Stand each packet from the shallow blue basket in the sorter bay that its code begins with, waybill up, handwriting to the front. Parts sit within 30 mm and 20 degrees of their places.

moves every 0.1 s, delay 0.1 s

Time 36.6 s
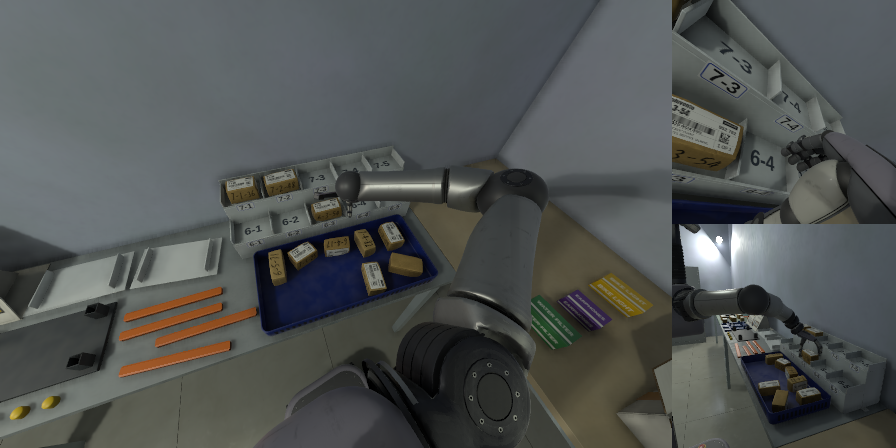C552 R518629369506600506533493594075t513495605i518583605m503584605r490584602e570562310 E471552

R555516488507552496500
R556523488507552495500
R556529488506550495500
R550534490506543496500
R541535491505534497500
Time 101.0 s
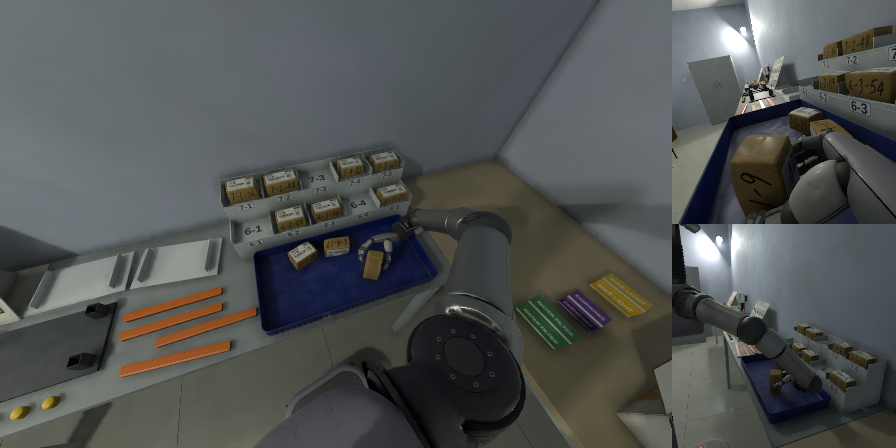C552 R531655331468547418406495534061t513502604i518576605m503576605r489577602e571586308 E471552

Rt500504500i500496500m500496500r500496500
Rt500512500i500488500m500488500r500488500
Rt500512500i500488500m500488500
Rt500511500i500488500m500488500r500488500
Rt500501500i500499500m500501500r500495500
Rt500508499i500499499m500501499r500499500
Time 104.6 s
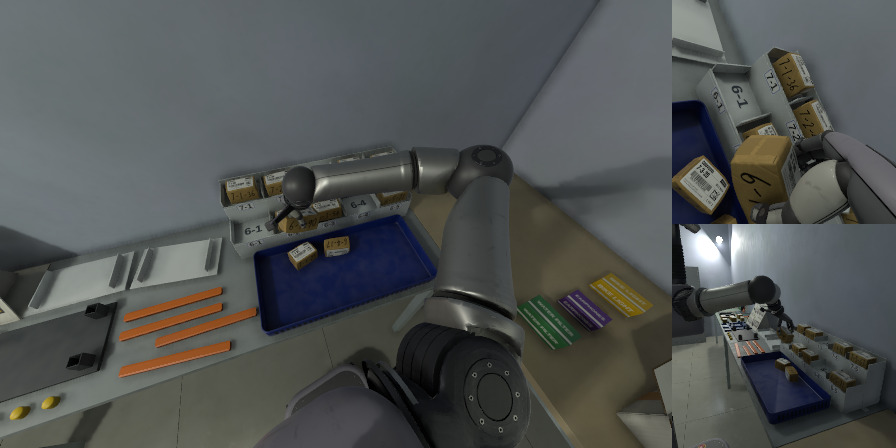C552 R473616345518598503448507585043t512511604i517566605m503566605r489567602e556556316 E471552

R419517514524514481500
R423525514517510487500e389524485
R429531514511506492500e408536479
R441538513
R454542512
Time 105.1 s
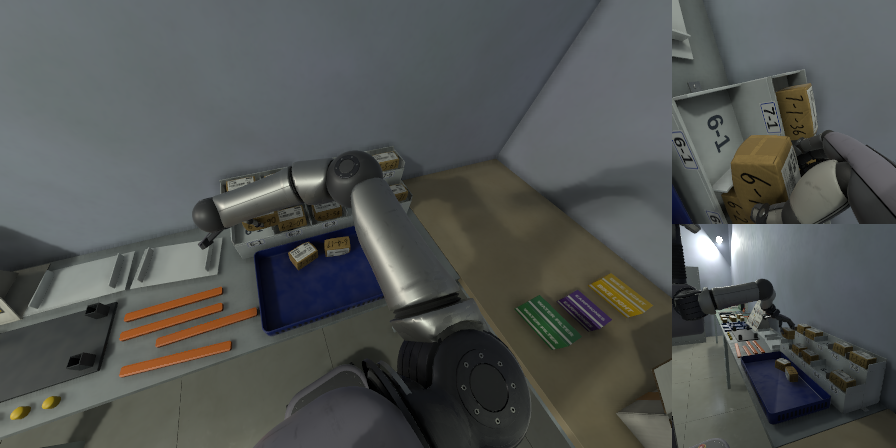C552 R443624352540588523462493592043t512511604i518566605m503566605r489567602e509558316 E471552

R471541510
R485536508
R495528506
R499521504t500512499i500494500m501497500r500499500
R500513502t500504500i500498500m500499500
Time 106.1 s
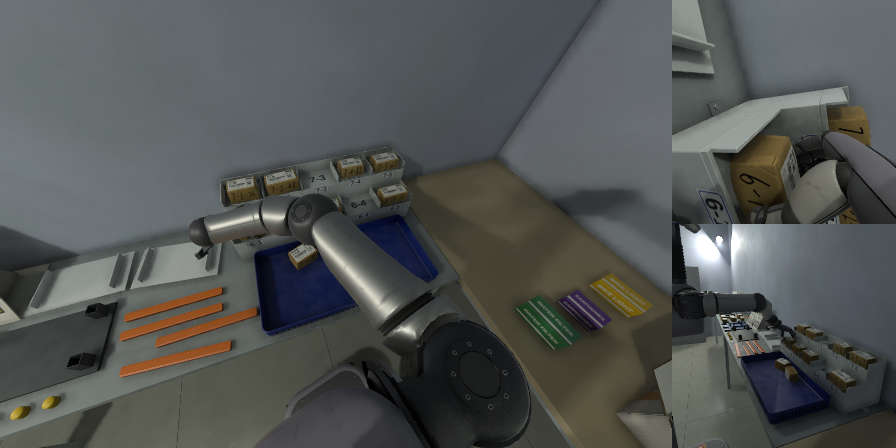C552 R433641357541588524463492592049t512507605i518569605m503569605r489570602e492574309 E471552

Rt500498500m500503500
Ri500502500m500502500
R501497499t500501500r501500500
R500486498
R501474497e508486505
R508466496499500502500
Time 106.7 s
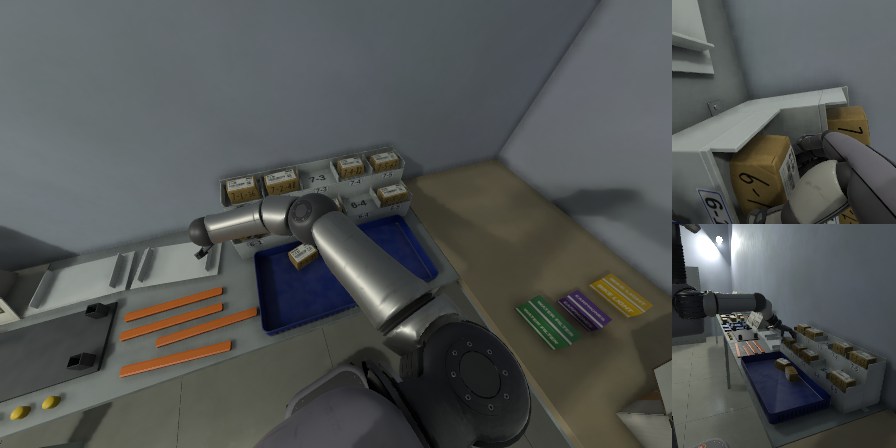C552 R433640356541588524463492592055t512505605i518573605m503573605r490573602e492573309 E471552

R519465496498501505500r499500500
R539470497496502510500
R559478496494503515500e578472530
R574486496492505521500e597479528
R582493496490506525500e610488519
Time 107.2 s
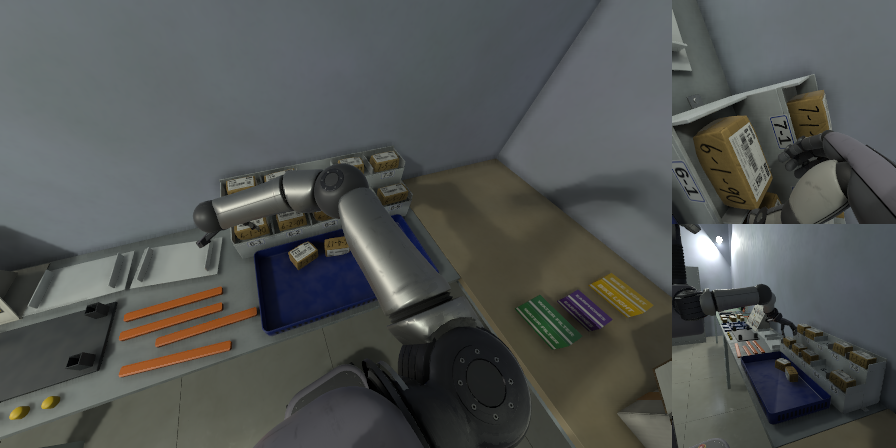C552 R443628356533592521465492593055t512506605i518573605m503573605r489573602e507562316 E471552

R585501495489506527500e616500507
R585507494488506529500e618512493
R584513494488507529500e616520478
R582518494489507529500e609526464
R580525494489506527500e600529452
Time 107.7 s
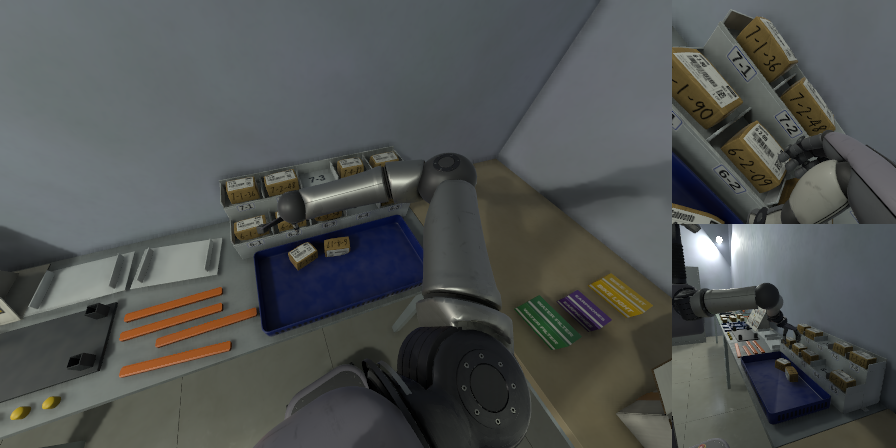C552 R474630354498600506475494597055t512506605i518573605m503573605r489573602e552562318 E471552

R576530495490506524500
R566534496492505520500
R553534496494504515500
R535525497
R518514498
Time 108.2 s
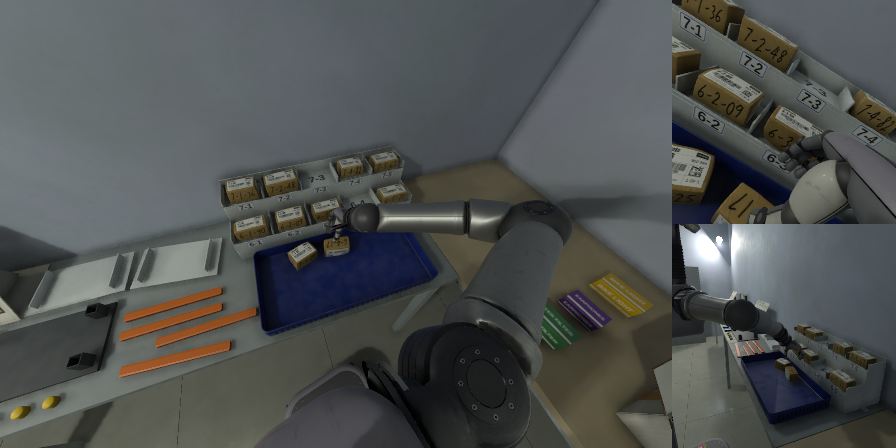C552 R501641352467594495484499599055t512506605i518573605m503573605r489573602e583572300 E471552

hold
hold
R500501500
hold
R498501500501500498500r500499500
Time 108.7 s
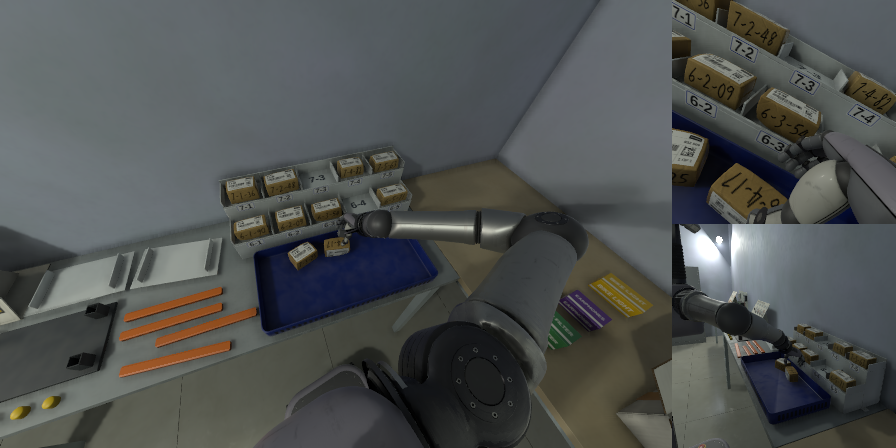C552 R506645351463593494484500599055t512506605i518573605m503573605r489573602e586574297 E471552

R491505499503500484500t500505500i500497500m500498500
R483510497505500468500t501500500i500499500m500499500
R477513497508500455500t500505500i500497500m500498500
R477515497509500450500t500499500i500501500m501500500
R482520498509500455500m501500500
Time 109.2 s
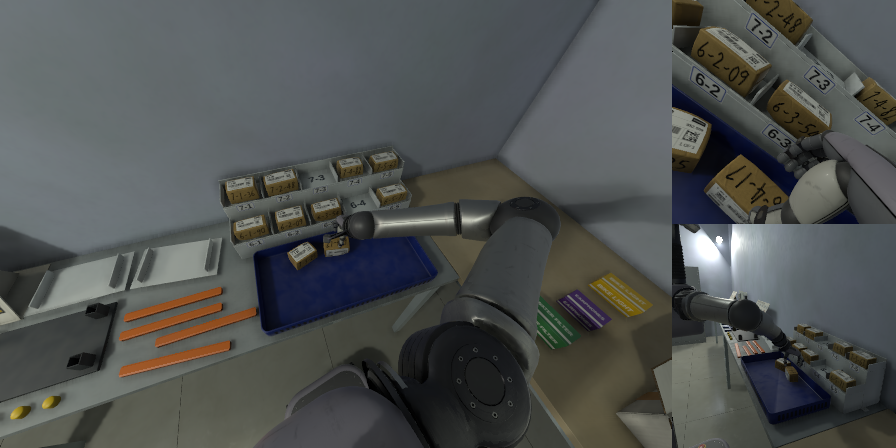C552 R503648351489599497484501599051t513508605i518571605m503572605r489572602e576572306 E471552

R488525497507501463500i500501500m500501500
R495528498505501476500m499500500
R499526499503500487500
R501520499
R501512499t500503500i500496500m500496500r500496500
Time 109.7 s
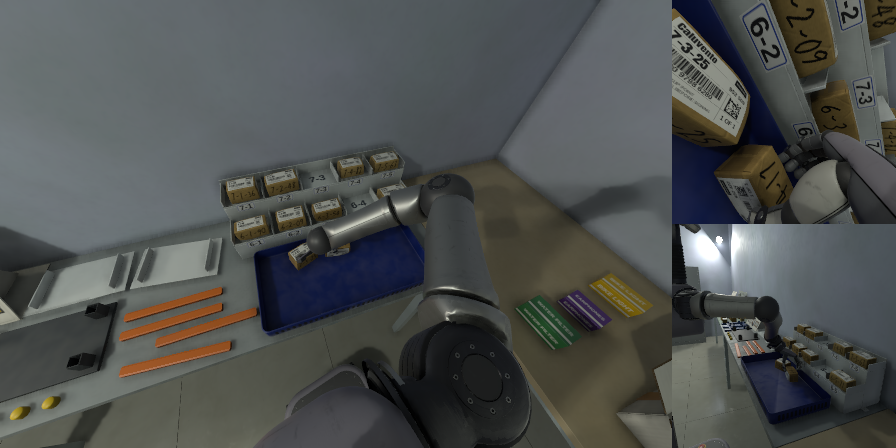C552 R501658351535593505485500599052t513507605i518572605m503572605r489572602e551573319 E471552

Rt500511500i500488500m500488500r500488500
Rt500511500i500488500m500488500r500488500
Rt500503500i500488500r500488500
Rt500505499i500499499m501501499r501500500
Rt501513498i500498499m501501499r501499500
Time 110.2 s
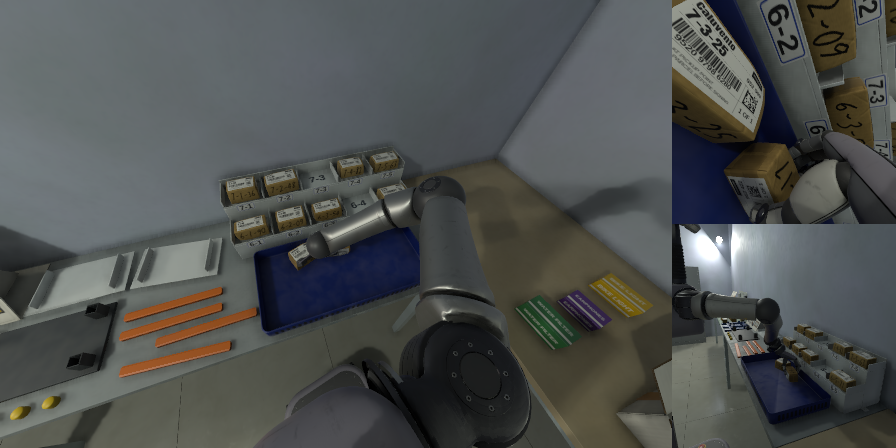C552 R501661351537593506485500599042t512509605i518563606m503563606r489563603e549574320 E471552

R500498499t501519497i500497499m501500499
R500488499m500498499e508498498
R500475500t500517498i500492499m500495499r500498499
R500461499t500516498r500497499
R500454499t500515498i500491499
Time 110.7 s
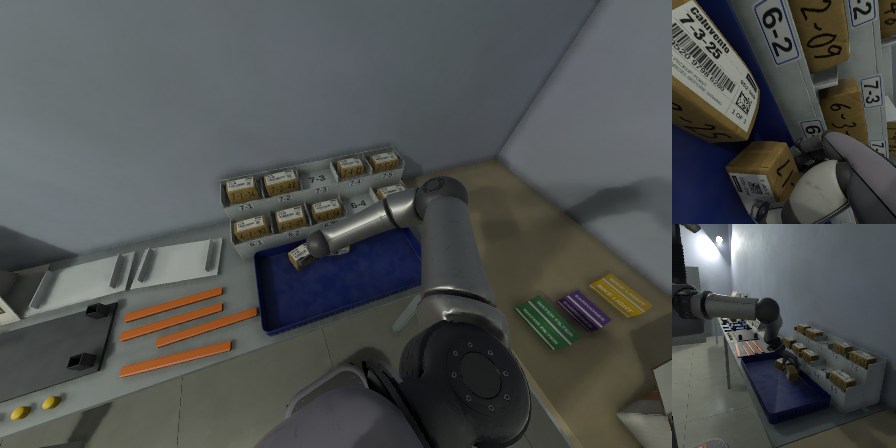C552 R501659351537593506485500599041t513512604i518565606m503565605r490565603e551574319 E471552

R499463499r500498499
R499478499
hold
hold
hold
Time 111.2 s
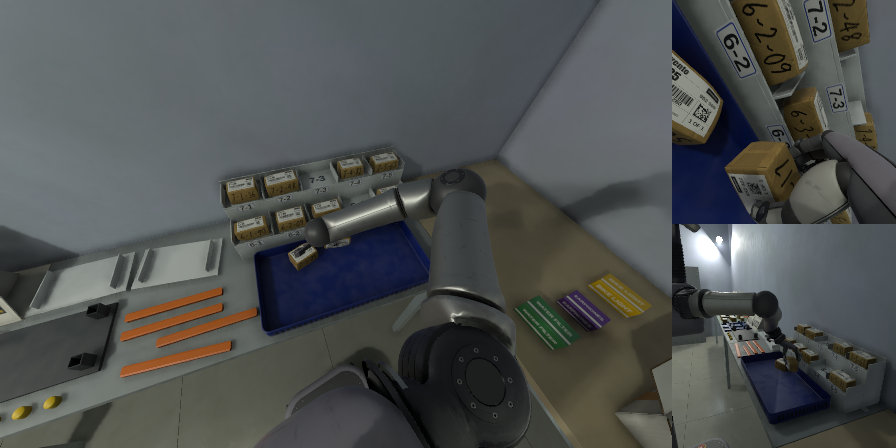C552 R501647351537593506485500599041t513512604i518565606m503565605r489565602e555568318 E471552

hold
R514494492496498513500
R529491484492497526500
R540491478489495539500e602516437
R542494475488494546500
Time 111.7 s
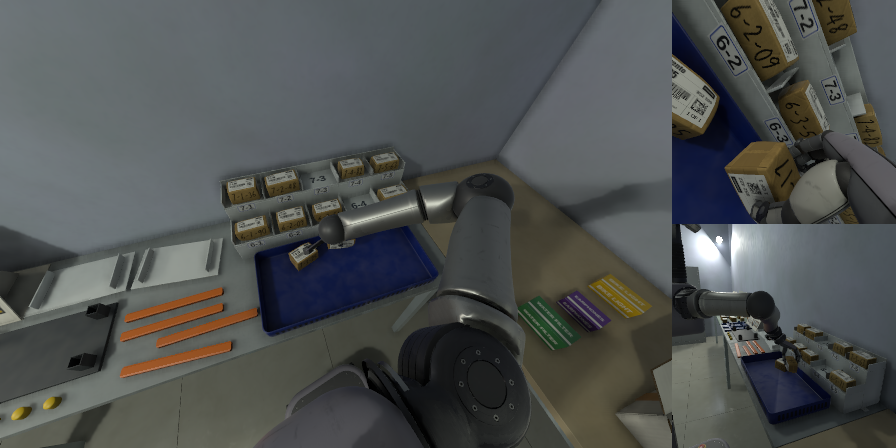C552 R506646348522598501483503598041t513512604i518565606m503565605r489565602e565568314 E471552

R538498476488494548500
R533501479488494546500
R527502484490495540500
R522502490493497532500
R517501495496499525500
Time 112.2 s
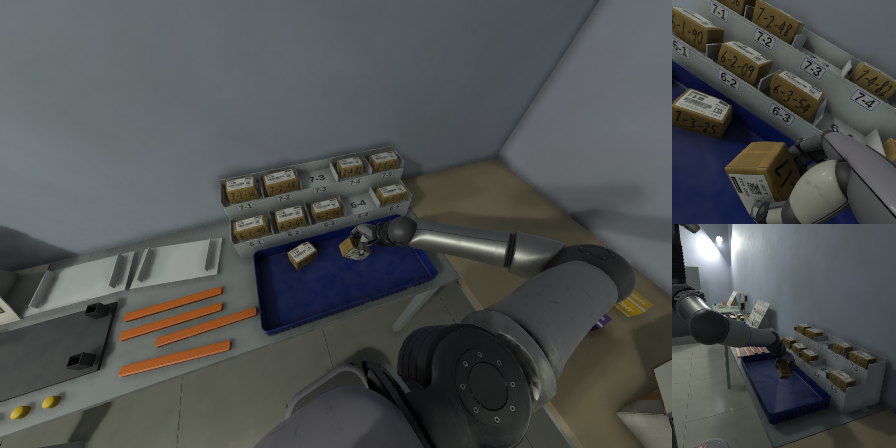C552 R517645339463591483471506596041t513512604i518565606m503565605r489565602e595576283 E471552

R514502497497499519500
R511502497497499515500
R510503496497499513500
R511504495496499515500
R514506493495498518500
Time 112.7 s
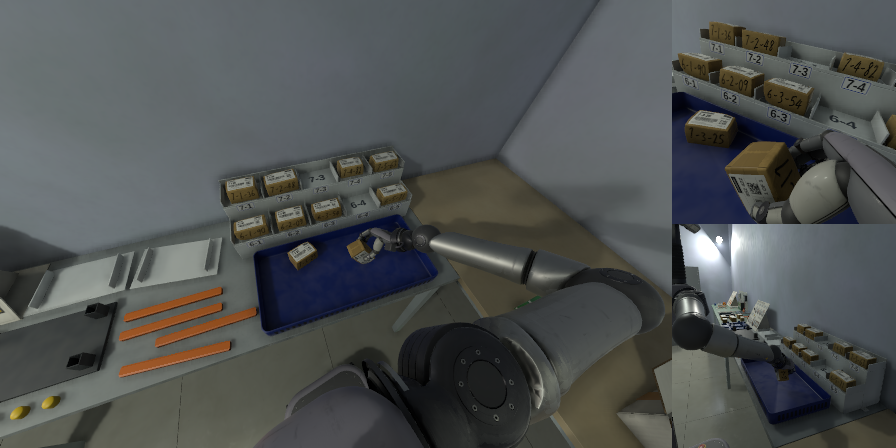C552 R523646337440577478469503595041t513512604i518565606m503565605r489565602e599580272 E471552

R520510489493497526500
R523514486492495533500
R521519485492495535500
R515522487494495531500
R508520491496497520500t499515497r500499500
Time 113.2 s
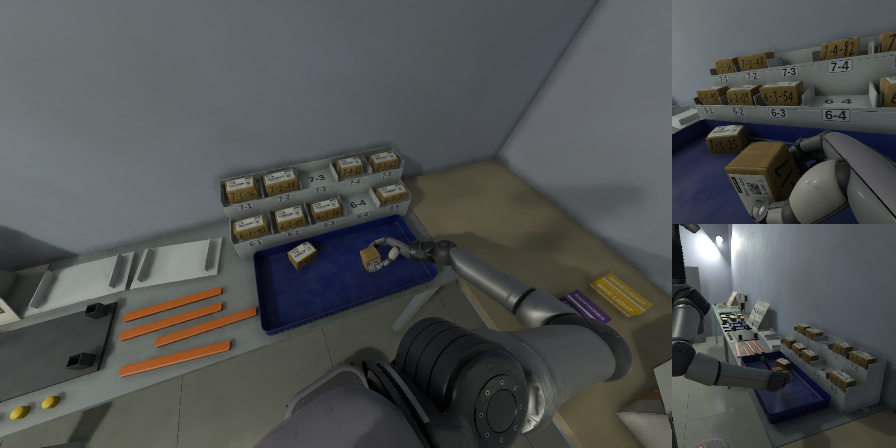C552 R530651332419549468464500593041t513512604i518565606m503565605r489565602e597596262 E471552

R503517495t499511498i500493499m500496499
R500511498t500504500i500498500m500499500
R499506499500500501500t501499500i500501500m500501500r500501500
R499502500t501498500i500503500m500502500r500502500
Rt501498500i500504500m500504500r500504500
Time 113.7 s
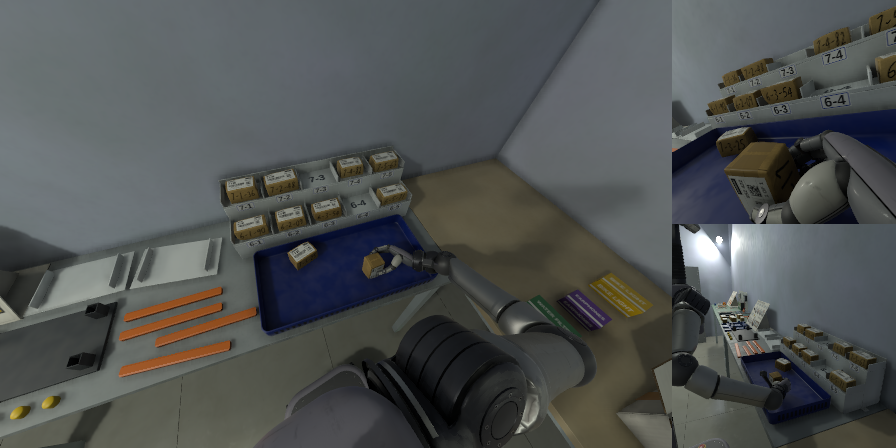C552 R532656330414537466462497593044t513510604i518566606m503566605r489565602e592606261 E471552

Rt500497500i500505500m500505500r500505500
Rt500497500i500504500r500505500
Rt500498500
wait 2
Rt500501500
R499500500
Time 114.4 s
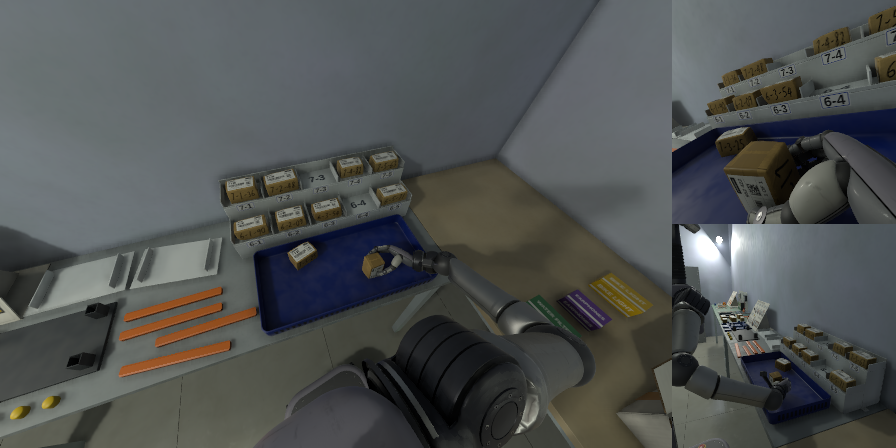C552 R532656330414538466462498593051t513507604i518571606m503571605r489572602e592607261 E471552

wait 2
R511497505
R523494509502499499500t499498500i499502500m500503500r500503500e500499504
R533484513512495496500
R537474514524489492500t500496500i500504500m500504500r500504500
R535466510535484488500t500496500i500504500m500504500r500503500
R529461504542480485500t500496500i500504500r500503500
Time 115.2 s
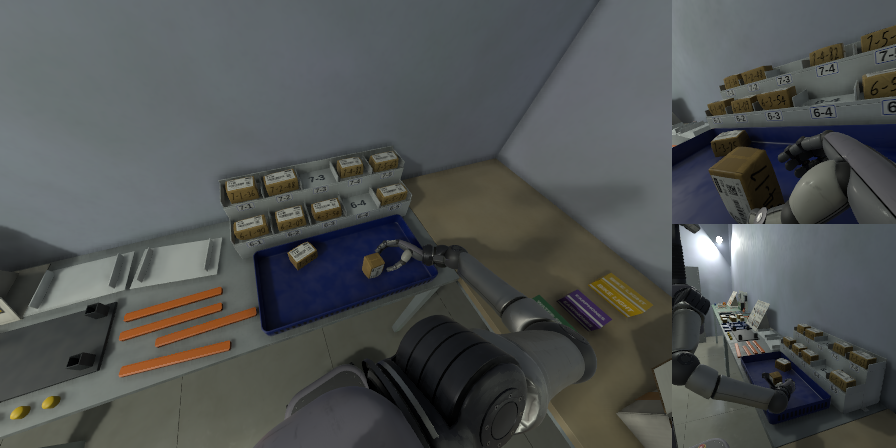C552 R541653334417544466458489590056t513505604i517574606m503574605r489575602e593605262 E471552

R520460496546478483500t500497500i500503500m500503500r500503500
R511461488547477483500e506493480
R500467479548477483500
R492474473548478483500t500499500
R484484468548478483500
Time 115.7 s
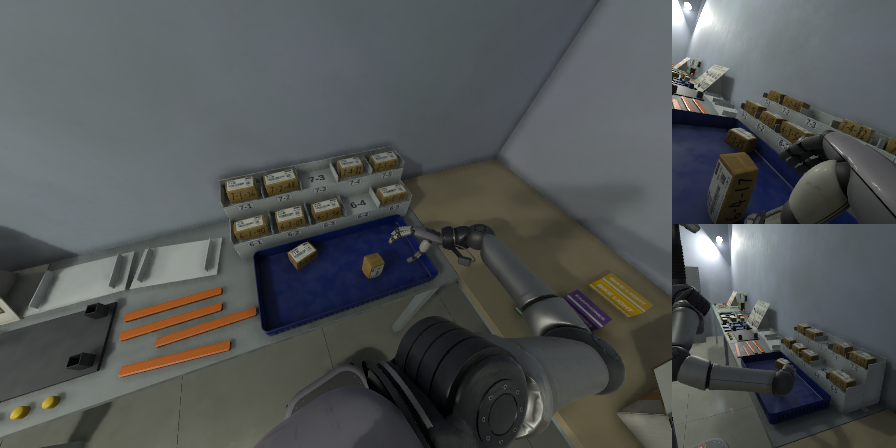C552 R549639333439577484429456555064t513501604i518578606m503578605r489578602e596601257 E471552

R480493466548478483500e500498461
R477503466548477483500e503487463
R477512467548477483500e506476467
R479522470547477483500e507471473
R481531473546478484500e507471479
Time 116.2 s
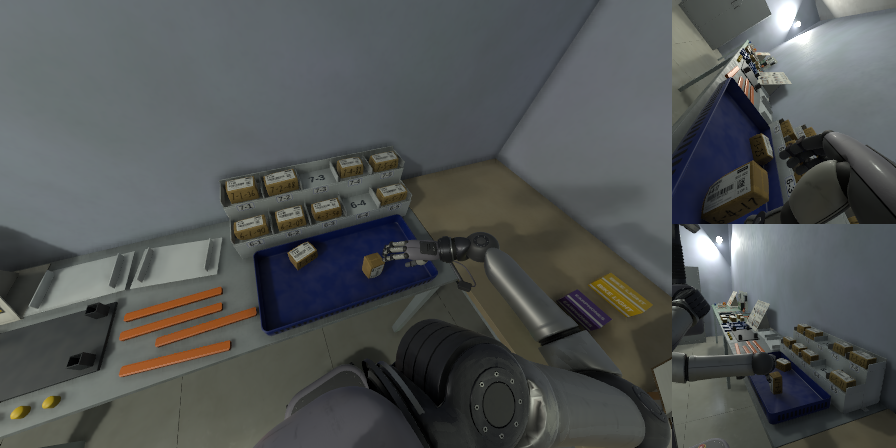C552 R543637321459588525409458499065t513501604i518578606m503578605r489578602e596598242 E471552

R486538477543480485500e505477487
R490541482538482487500e504484494
R494531488526487490500e502492498
R497518494e501497500
Re500500500
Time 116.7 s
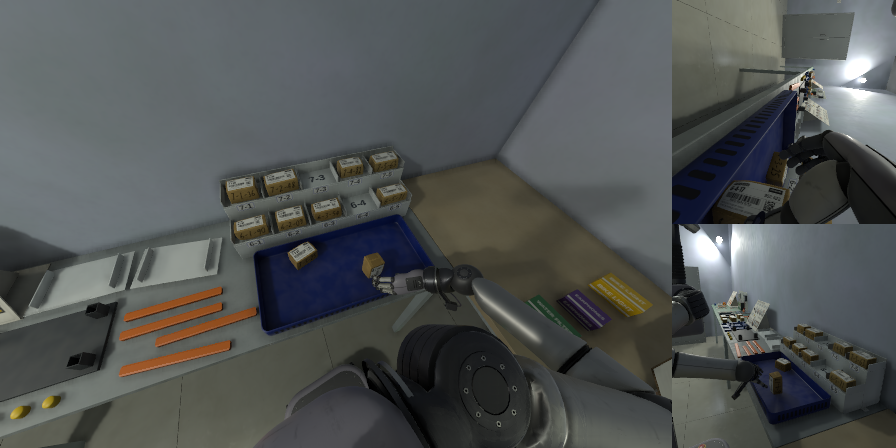C552 R538650314464571560409489459065t513501604i518578606m503578605r489578602e598590237 E471552

R499503499502499499500
hold
R499500500
R498500502
R494503512500499500500
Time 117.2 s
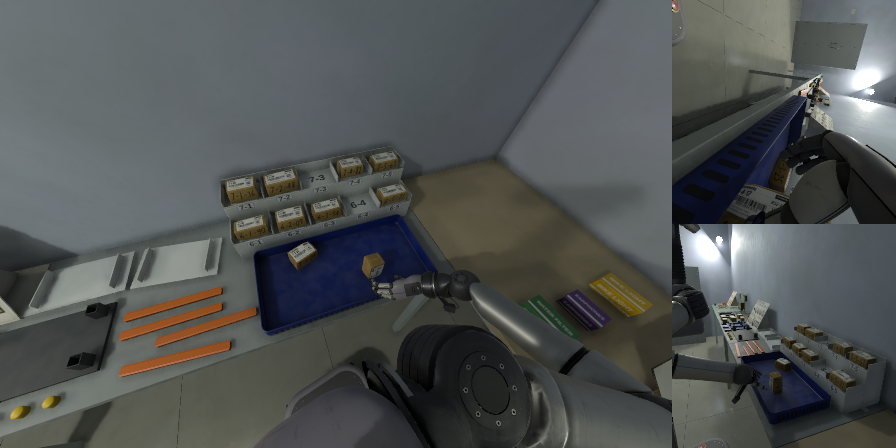C552 R538653313464569563410493456065t513501604i518578606m503578605r489578602e598590236 E471552

R490507522500498500500
R486510530
R485511532
R486509528
R488507522
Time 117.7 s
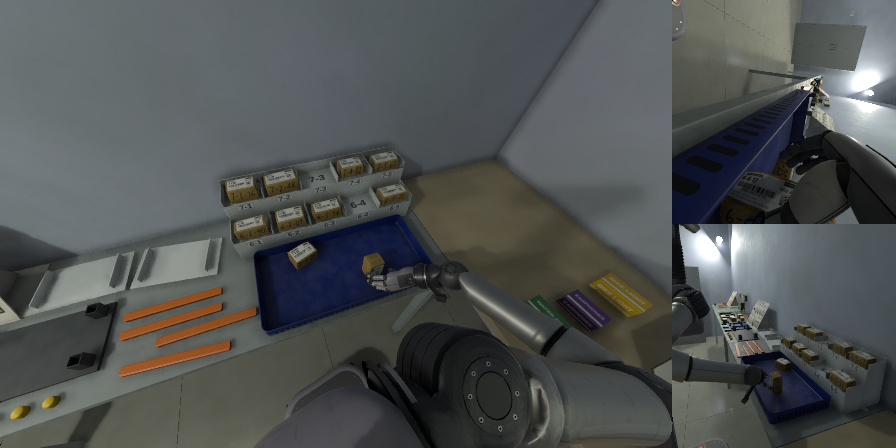C552 R534655321463569562411493455065t513501604i518578606m503578605r489578602e599593246 E471552

R492504514
R495503508
R497501504
hold
hold
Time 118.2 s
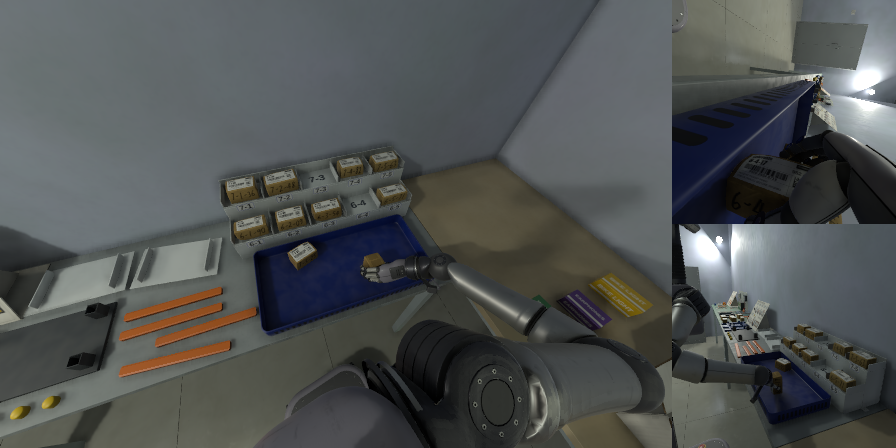C552 R531657327463569562411493455065t513501604i518578606m503578605r489578602e598595254 E471552

Rt500504500i500498500m500496500r500496500
Rt500512500i500490500m500488500r500488500
Rt500512500i500490500m500488500r500488500
Rt500512500i500490500m500488500r500488500
Rt500499500i500489500m500498500r500496500
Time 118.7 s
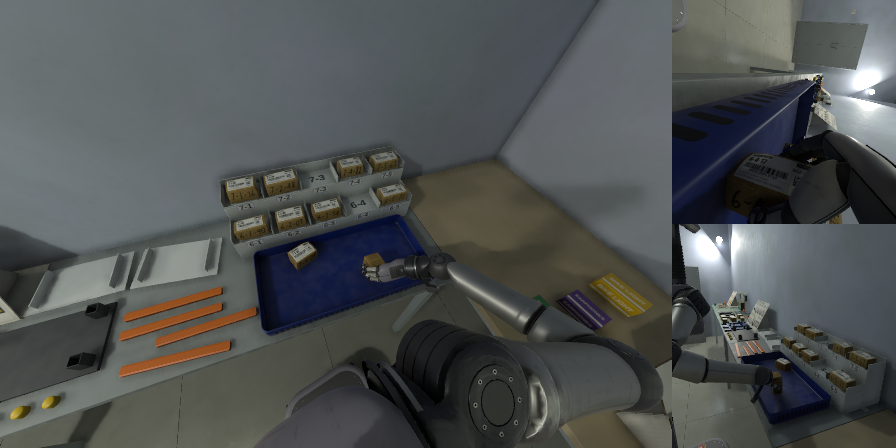C552 R531657327463569562411493455048t513509605i518570606m503569605r489569602e598595254 E471552

Rt500503500i500500499r501500500
Rt500511499i500500499m500499499r500499500
Rt501518498i500498499m500497499
R499498500i500495500
R499492499t501516498i500492500m500493499
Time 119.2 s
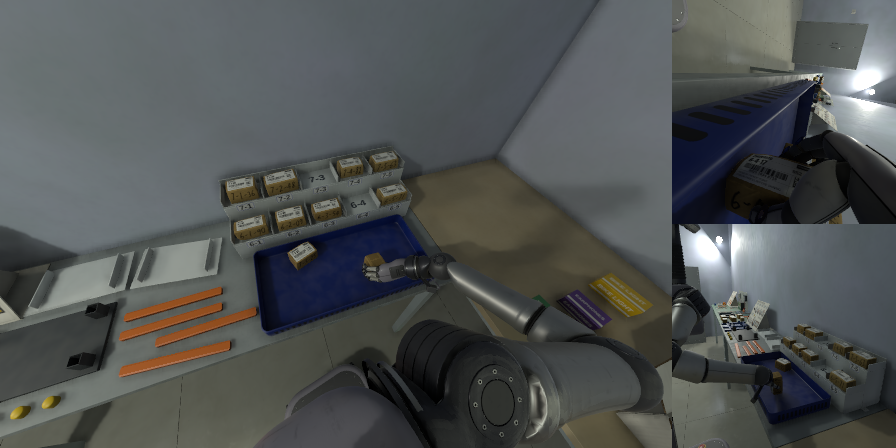C552 R531657327463569562411493455046t513509604i518568605m503568605r489568602e598595254 E471552

R499483499i500492499
R499474500
R499470500t499515498
R499476500
hold
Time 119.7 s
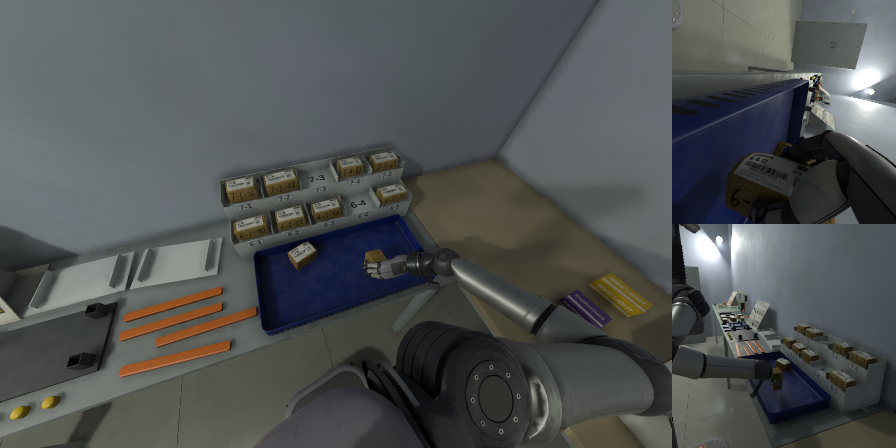C552 R531651327463569562411493455045t514510604i518568605m503567605r489567603e599592253 E471552

hold
hold
hold
R496488519489507503500
R493476538478514505500
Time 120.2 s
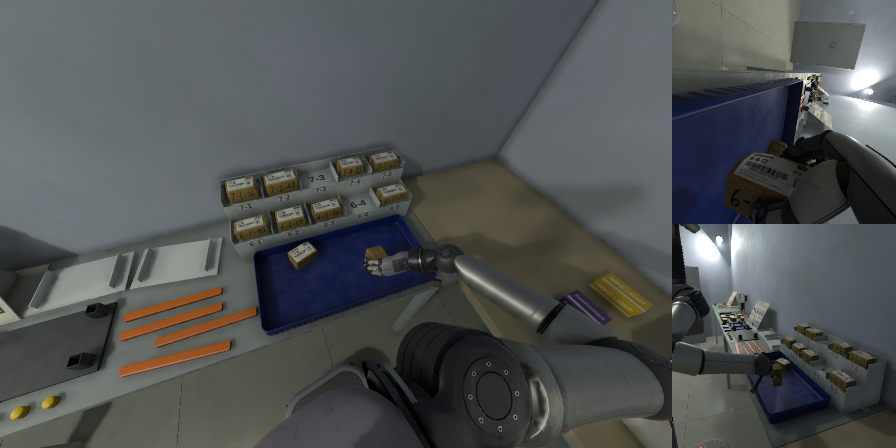C552 R531647327463569562411493455045t513510604i518567605m503567605r489567603e600590252 E471552

R491467554467522508500
R489465559461528510500
R489467558457532512500
R490470554456534513500
R491473552456535514500
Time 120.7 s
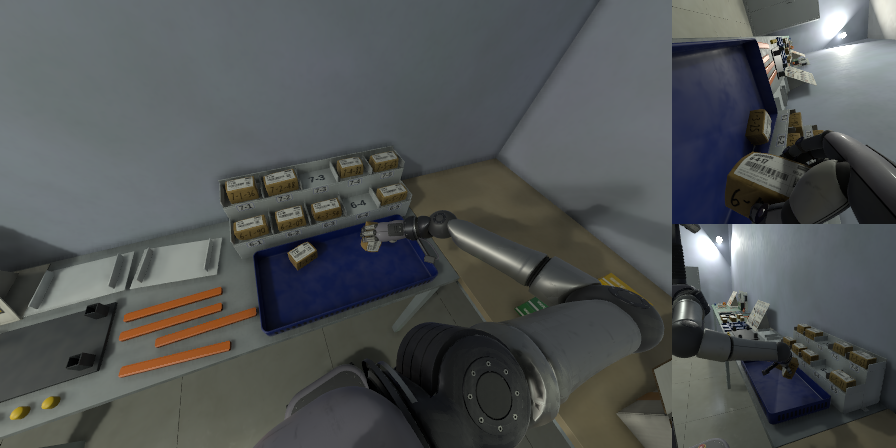C552 R529638345469587539405471490045t513510604i518567605m503567605r489567603e599582271 E471552

R492476551457536515500
R493480552459537516500
R493484552460538517500t498515498m501494499r501497499
R493490553461539518500
R494497554462539519500
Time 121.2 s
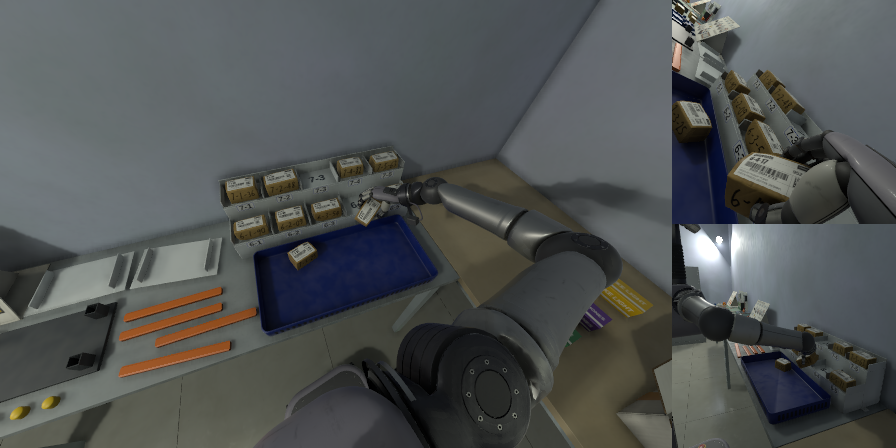C552 R527629365459591502424465554045t513510604i518567605m503567605r489567602e591574289 E471552

R494510550466537519500
R494522543471533517500
R495531530479525513500
R497534519486517509500
R498530509
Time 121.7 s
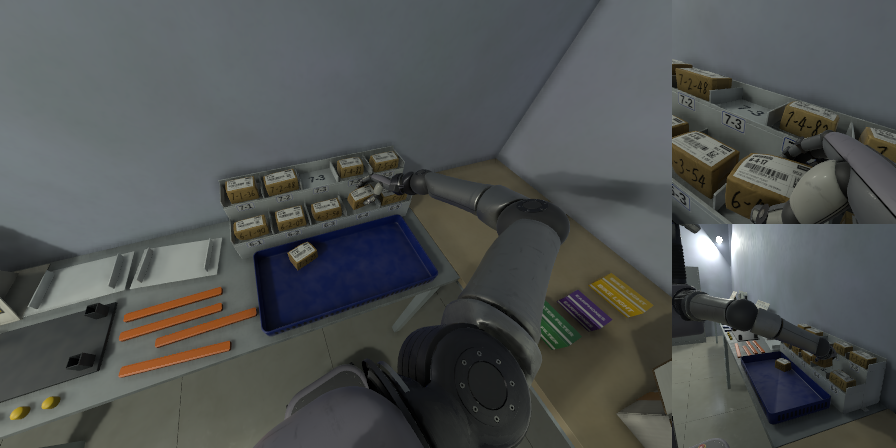C552 R524633383435575488467486593045t512510604i518567605m504567605r490568602e580572303 E471552

R499522504497505502500t500512499i500495500m500495499r500498500
R499513501t500504500i500498500m500498500r500499500
R499507500t500499500i500501500m500501500r500501500
Rt500498500i500502500m500502500r500502500
Rt499497500i500503500m500504500r500504500
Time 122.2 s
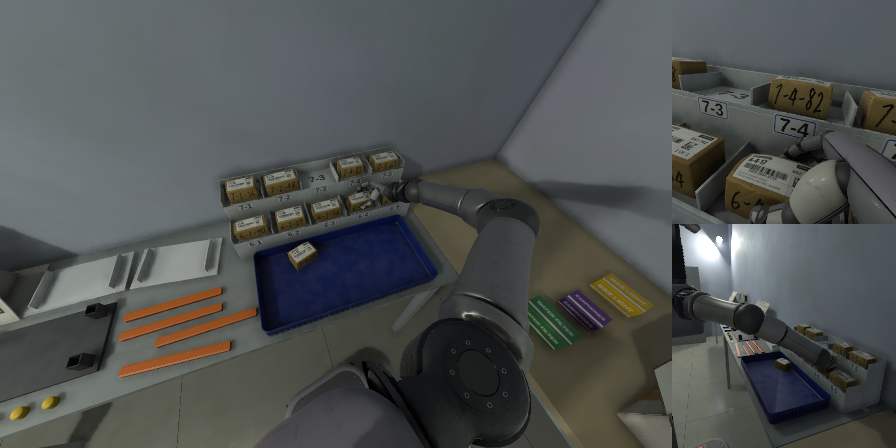C552 R523641386431571489476490596047t512508605i518568605m504568606r490568602e575576307 E471552

Rt499496500i500504500m500504500r500505500
Rt500497500i500504500m500505500
Rm500503500r500503500
hold
hold
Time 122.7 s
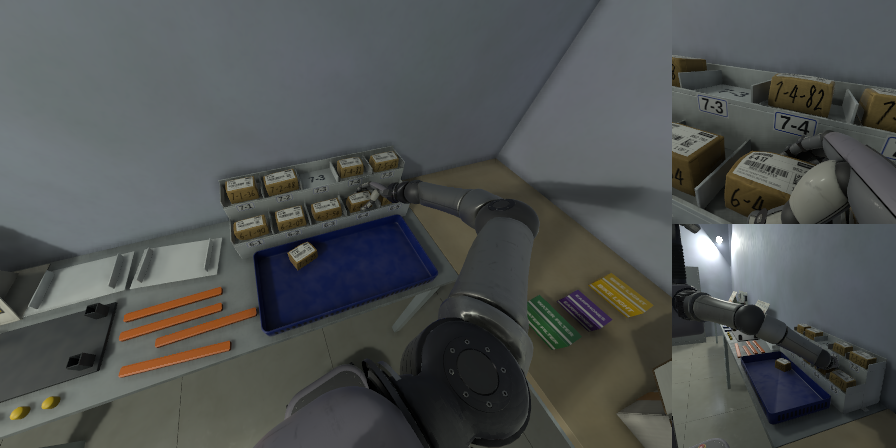C552 R523642386431571489475490596057t512504605i518573605m503574606r490574602e575576307 E471552

hold
R500498499
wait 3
R500485498
R499470497t501496500i500505500m500504500r500504500
R497451493t501495500i500506500m500506500r500506500
R493438488t500497500i500504500m500504500r500504500
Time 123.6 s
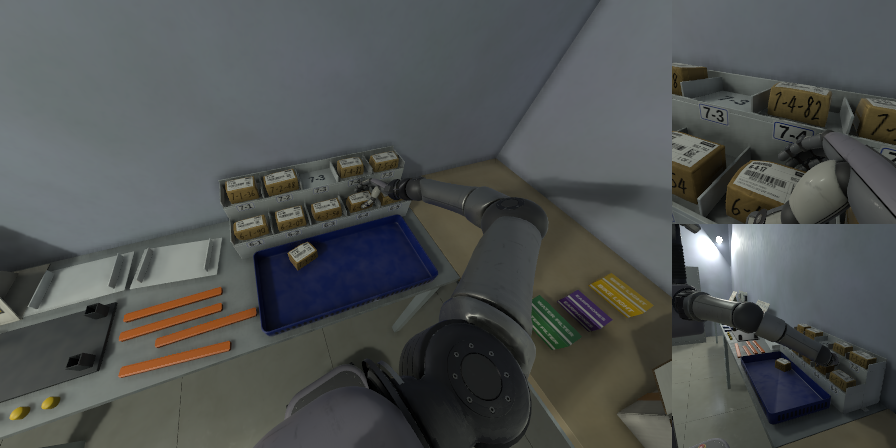C552 R523637385431571489475490596061t512503605i518576605m503576606r489576602e577574305 E471552

R486437481500499498500t500493500i500507500m500507500r500507500
R477444475501498496500e522488477
R468457470503496490500e514488483
R461469466505493484500e507484490
R452482460508490474500e493466501
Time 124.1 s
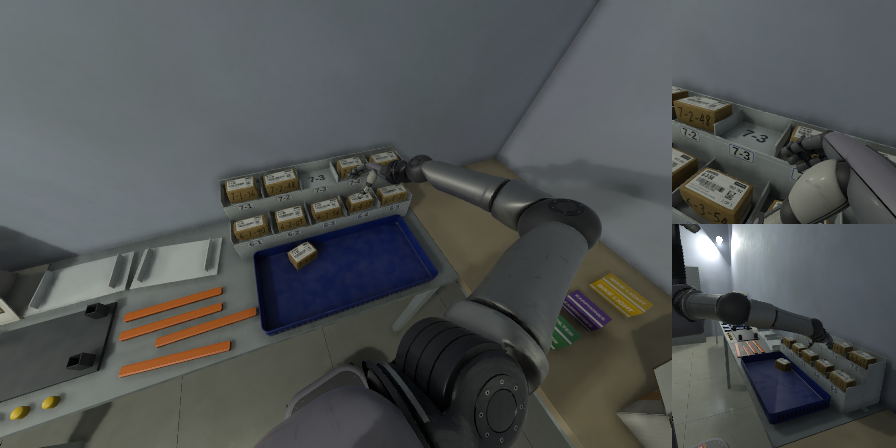C552 R516616377436576488472491596077t513495605i518584605m503584606r489584602e585567298 E471552

R445492456510487466500e474443511
R446503455511485462500
R451511458511485463500
R458516464509487468500e434439516
R463519469508489472500e436457514
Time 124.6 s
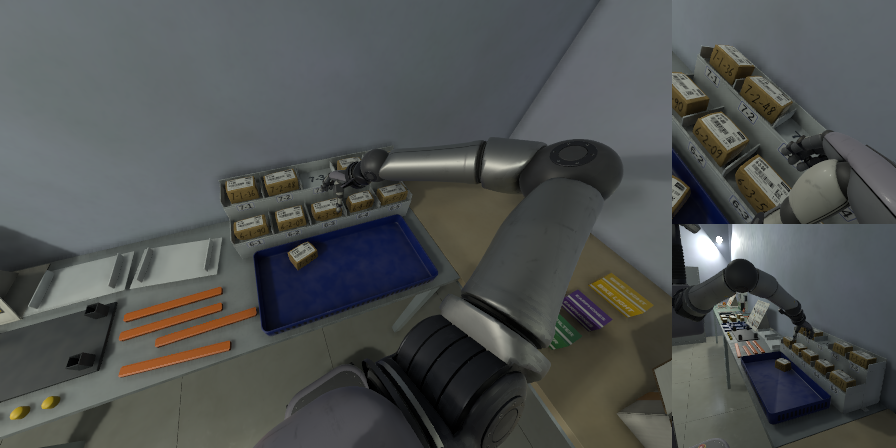C552 R497616361479597491452498588077t513495605i518584605m503584606r489584602e574545302 E471552

R464525470507490474500
R461532468507490475500
R458544465506491479500
R457553464504493485500
R463555468
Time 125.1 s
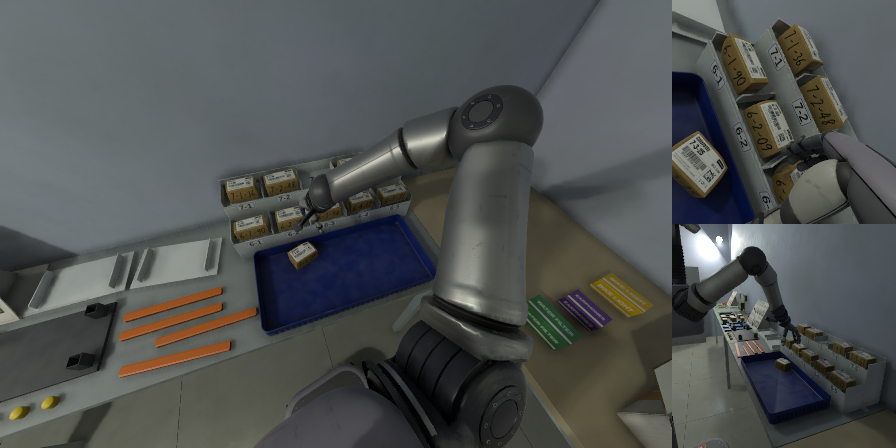C552 R483628349514599499442509581077t513495605i518584605m503584606r489584602e546533309 E471552

R472550475
R483535483
R491519490
hold
hold
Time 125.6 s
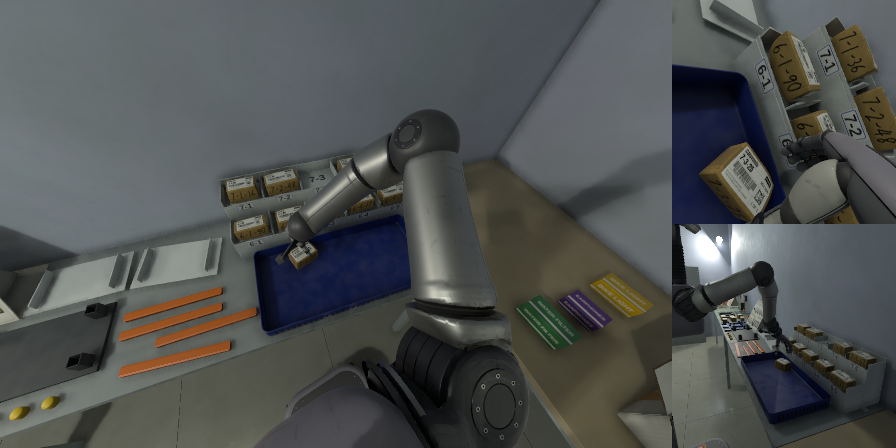C552 R474644341519598501440511579077t513495605i518584605m503584606r489584602e531542315 E471552

hold
hold
R501512499501499500500t500503501i499498501r500499500
R501524499501498500500t500508502i499495501m500499500
R501529499t500502500i500498500m500500499
R500525499t500506501i500497500m500499500
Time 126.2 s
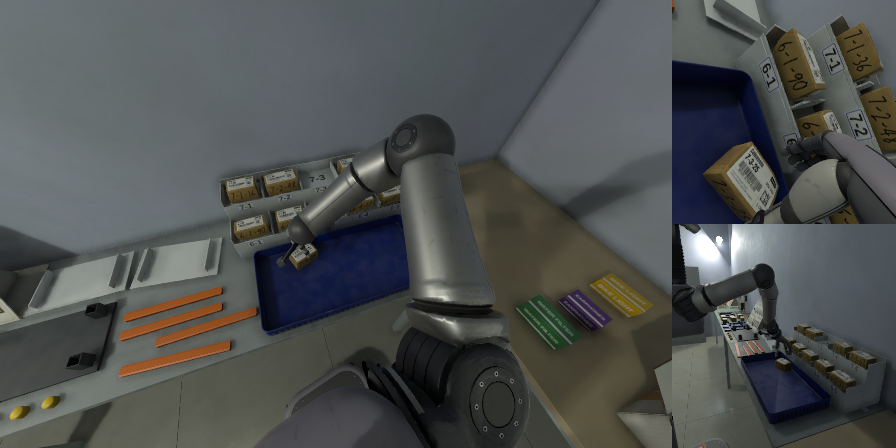C552 R474647341519598501439510579074t513497605i517583606m503584606r489584602e530545317 E471552

R500516499t500509501i500496501m500497500
R501508498t500496499i500502500m500500501
R503503495i500503499m500501500
R505501493i500504499
R506501491
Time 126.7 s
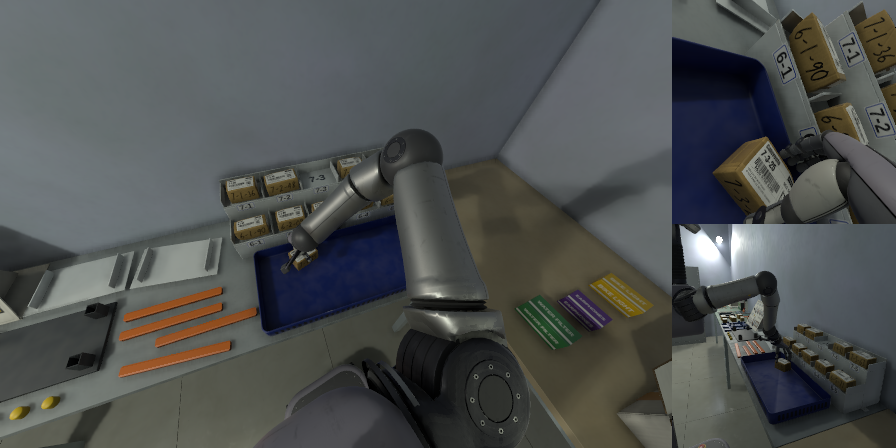C552 R475654341519598502439510578070t513499606i518581606m503583606r489583602e530551319 E471552

R507500490
R508500489
R507499489
R506499491
R503499495
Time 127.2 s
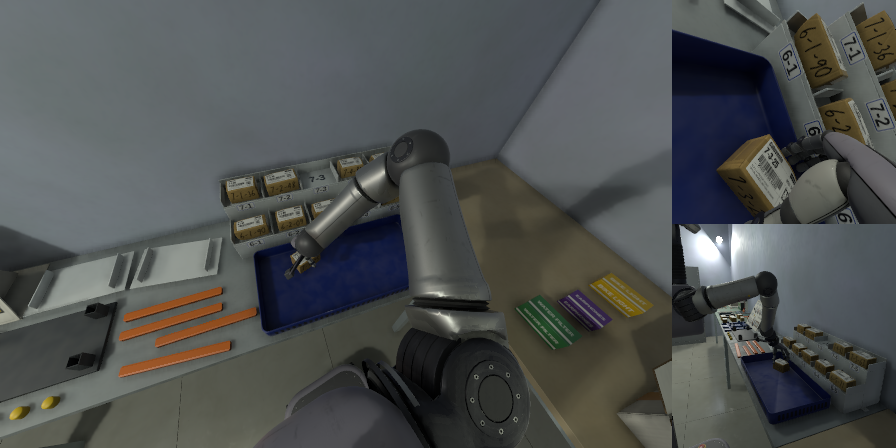C552 R478655337518598502439510578075t513496605i518584605m503584605r489583602e533551319 E471552

R499497500
R496496503
R496496503
hold
hold
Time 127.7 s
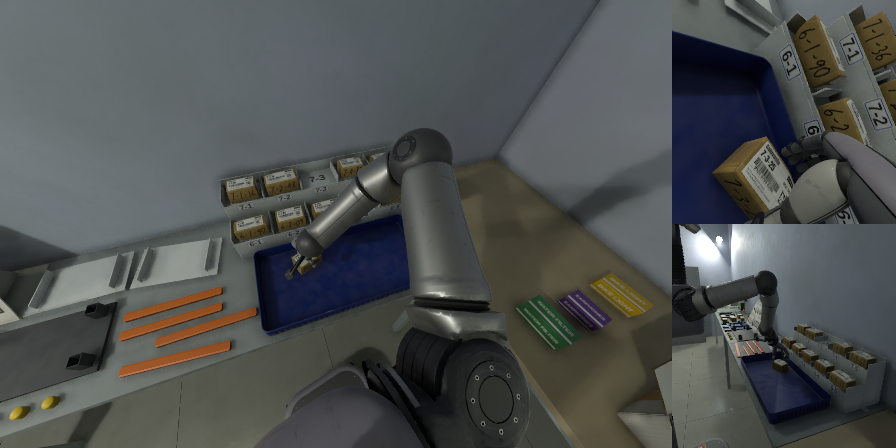C552 R478654337518598502439510578075t513496605i518584605m503584605r489583602e533550318 E471552

hold
R499504500500500508500t500502500i500497500m500497500r500498500
R499509501499500516500t500504501i500498501m500499500
R500514500498500517500t500502500i500498500m500498500
R501514500499500513500t500503500i500498500
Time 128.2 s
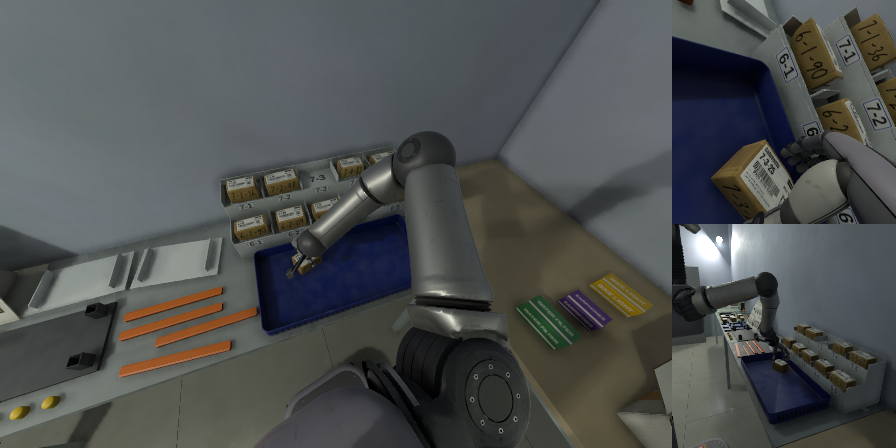C552 R477655338512599501438506578072t513497605i518582606m503582605r490582602e537553319 E471552

R501511500500500508500t500508501i500495500m500497500
R499507499500500504500t500500499i500500499m500497500r500497500
Rt500507499i500492499m500489500r500488500
Rt500506499i500490500m500488500r500488500
Rt500510500i500488500m500488500r500488500
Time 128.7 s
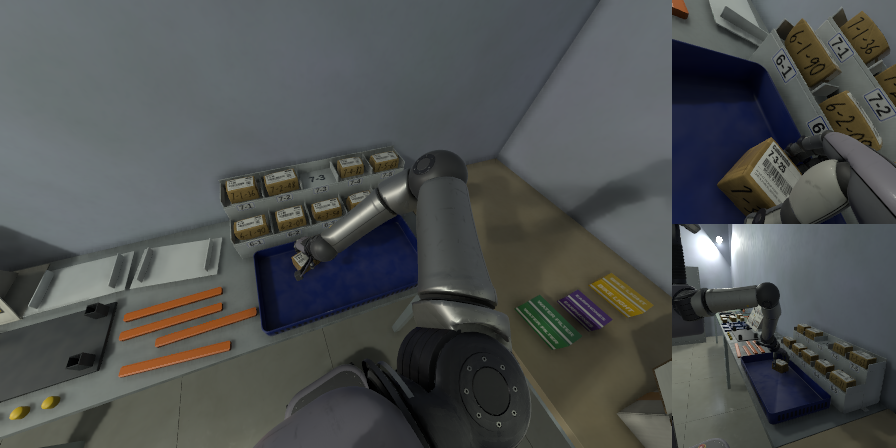C552 R477659338500600500438500578062t513502605i517577605m503577605r490578602e544561320 E471552

Rt500502500i500492500m500492500r500493500
Rt500506500i500499500m500501500r500499500
Rt500513499i500498499m500501499r500499500
Rt500518499i500497500m500501499
R500497500i500495500m500498499r500499500
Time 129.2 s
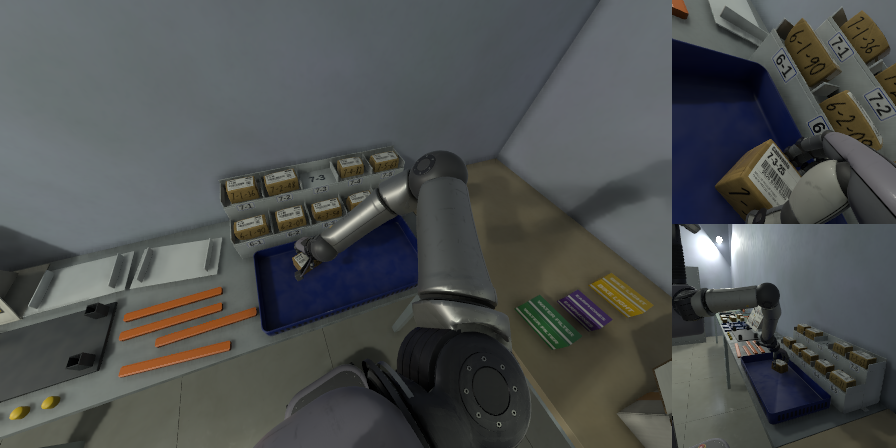C552 R477659338500600500438500578052t513505605i517570605m503571606r489569602e544561320 E471552

R500487499t500516499i500491500m500494500
R500474499i500490499m500493499
R499461499t499514498
R499455499t499515498m500495499
R499464499
